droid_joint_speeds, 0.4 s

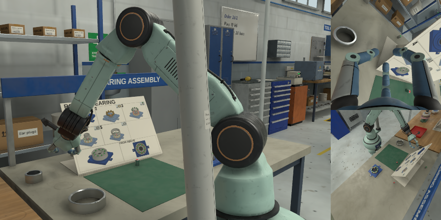R joints -23 34 106 66 -36 33, 640 137 1001, 80 -22 -55, -9 -96 25, 38, tips 0 -27 147, 24 13 147, -23 13 147. Torso joints 294. Base. Camera -396 603 1327, 71 -68 -17, -69 -72 1

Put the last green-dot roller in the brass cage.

[-0.11, 0.48, -0.71, 0.58, -0.64, -0.62, 0.73, 0.000, 0.000, 0.000, 0.000, 0.000, 0.000, 0.000, 0.000, 0.000, 0.000, 0.000, 0.000, 0.000]
